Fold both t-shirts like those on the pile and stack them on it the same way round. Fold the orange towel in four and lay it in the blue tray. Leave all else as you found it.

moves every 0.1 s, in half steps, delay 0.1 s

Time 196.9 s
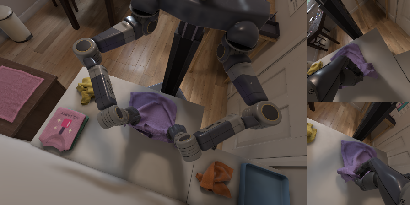C566 R478680300484597480562525574001t515540623i521556625m504556625r487552622l473554609e442621356 L540680277497597475491475404000t514461626i521450625m504449626r487453622l472451609e605620293

R478554452485484511500e525510474 L480554451481514503500e465510497
R480554451485484511500 L480554451481514503500e467522500
R480554451485484511500 L479554454481516503500e466532501
R480552451487486509500e529528479 L478552452483516502500e463526504
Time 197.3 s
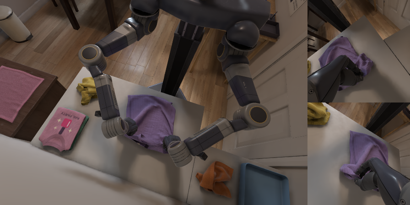C566 R474692288480593468550538578001t515540623i521556624m504556625r487552622l473554609e448624351 L536693265492593463481462409000t514461626i521450625m504449626r487453622l472451609e598624293

R478552452490490507500 L480552451489510502500e455524504
R478552452 L480552451e443524506
R486534467 L487534468
R496512490 L495512491
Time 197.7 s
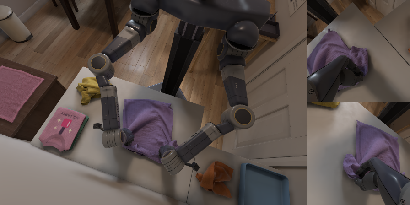C566 R469703278479591464545542579001t515540623i521556624m504556625r487552622l473554609e456629346 L531703255490591459477458412000t514461626i521450625m504449626r487453622l472451609e588628293

L500498503
hold
hold
hold
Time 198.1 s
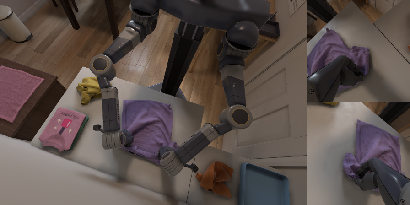C566 R469703278479591463545542578001t515540623i521556624m504556625r487552622l473554609e456629346 L531703255489591459478458412000t514461626i521450625m504449626r487453622l472451609e588628293

R500500500
L501498501
L501498501
hold
hold
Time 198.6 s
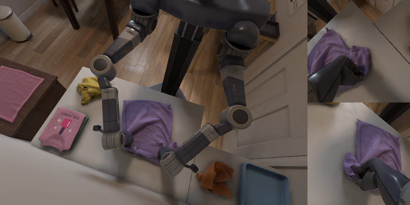C566 R469703278479591463545542578001t515540623i521556624m504556625r487552622l473554609e456629346 L531703255489591459478458412000t514461626i521450625m504449626r487453622l472451609e588628293

hold
Rt501507498i499496499r500501500 Lt502484495i499507498m500504498
Rt500502499i500499500m501500500r500504500l500503500 Lt502492496i500501499m500500498r500495500l500496500
Rt500495500i500503500m500503500r500508500l500506500 Lt501501498i500493500m500494499r500492500l500492500
Rt500492501i500505500m500505500r501509500l500508500 Lt501506499i500489500m500492499r500490500l501492500
Rt500492501l500506500 Lt501507500i500491500m500492500r500492499l500492500
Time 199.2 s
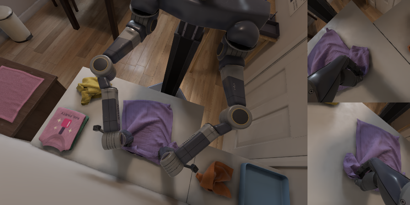C566 R469703278479591463545542578005t515538623i521558625m504558625r487557621l473559609e456629346 L531703255489591459478458412000t514461624i521446625m504445625r487447622l472445609e588628293

Rt500496501r500503500l500504500 Li500496500r500494500l500494500
Ri500501501 Lt500502500m500499500
Ll500498500
Rt500495500i500505500m500505500r500505500l500505500 Lt500505500i500495500m500496500r500494500l500494500
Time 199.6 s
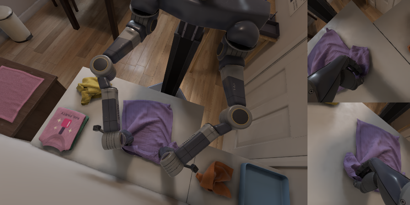C566 R469703278479591463545542578015t515532624i521562625m504561625r487562621l473564609e456629346 L531703255489591459478458412012t515467624i521439626m504439625r487440622l472438609e588628293

hold
hold
Rt500499500 Li500499500
Rt500495500i500505500m500506500r500505500l500505500 Lt500505500i500495500m500494500r500495500l500495500
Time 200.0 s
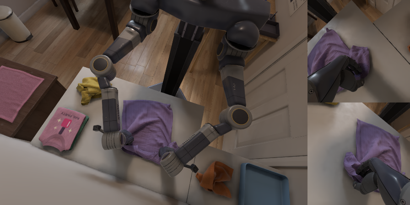C566 R469703278479591463545542578024t515527624i521566625m504566625r487567621l473569609e456629346 L531703255489591459478458412022t515471624i521434626m504435625r487434622l472432609e588628293

Rr500505500 Lt500505500l500495500
hold
hold
R501488501501502499500t500498500i500502500m500501500r500502500l500502500 L501484501503498500500t500503500i500497500m500498500r500497500l500497500
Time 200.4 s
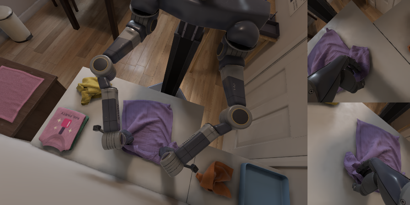C566 R469703278479591463545542578033t515523624i521571625m504572625r487572621l473573609e456629346 L531703255489591459478458412031t515476624i521430626m504429625r487430622l472427609e588628293

R501462501507504496500 L500452500509492498500m500498500
R501444501510506493500t500497500i500503500m500502500r500502500l500503500 L499434501514486498500t500504500i500497500m500497500r500497500l500497500
R501446504510510491500 L498444507514478498500l500498500
R500458508509516492500t500498500i500502500m500502500r500502500l500502500 L501464516513472499500i500498500m500498500r500498500l500498500
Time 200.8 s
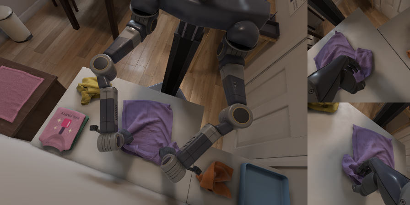C566 R469694278481594470551535578038t515520624i521574625m504573625r487574622l473576609e458625344 L531692255495594466487466407038t515480624i521426626m504426625r487426622l472424609e586624293

R499468520509520492500 L500474527510470502500t500501500
R500474533507522493500t500498500i500502500m500502500r500502500l500502500 L501478540507470502500t501502500i500498500m500498500r500498500l500498500e529494496
R502478544506524495500e461496528 L501482551507470502500
R501482551506524495500t500498500i500502500m500502500r500502500l500502500e456498535 L500484559510472502500t500502500i500498500m500498500r500498500l500498500
